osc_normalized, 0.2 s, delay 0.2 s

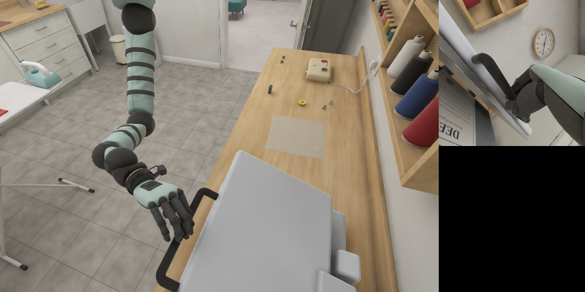R 54 719 1130, -16 80 -58, -50 44 75, 4, tips 14 37 123, 21 53 124, 5 60 125, -12 60 121, -29 53 109. Base. Camera 44 938 1592, -23 -66 -72, -93 36 -4

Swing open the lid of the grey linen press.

[-0.092, 0.080, 0.219, -0.088, -0.100, -0.003, 1.00, 0.007, 0.004, 0.000, 0.000, 0.000, 0.000, 0.000, 0.000, 0.000, 0.000, 0.000, 0.000, 0.000, 0.000, 0.000, 0.000, 0.000, 0.000]
